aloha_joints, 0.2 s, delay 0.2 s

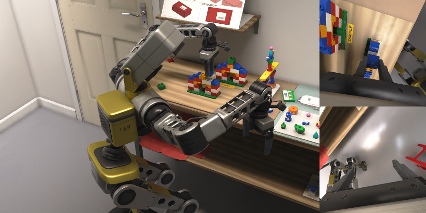R joints 25 118 -10 108 120 -98 11, 292 -447 159, 0 0 -100, 0 -100 0, 110. L joints 111 30 -89 89 -72 101 3, 453 115 137, 0 0 -100, -85 -52 0, 31. Torso joints 214. Base. Camera -455 -1324 1074, 34 76 -55, 89 -45 -8
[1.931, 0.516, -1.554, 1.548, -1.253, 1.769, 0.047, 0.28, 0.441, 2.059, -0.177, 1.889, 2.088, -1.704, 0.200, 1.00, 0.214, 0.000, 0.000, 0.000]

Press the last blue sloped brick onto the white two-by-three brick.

[1.900, 0.526, -1.564, 1.570, -1.283, 1.738, 0.017, 0.00, 0.442, 2.058, -0.178, 1.889, 2.087, -1.704, 0.200, 1.00, 0.214, 0.000, 0.000, 0.000]
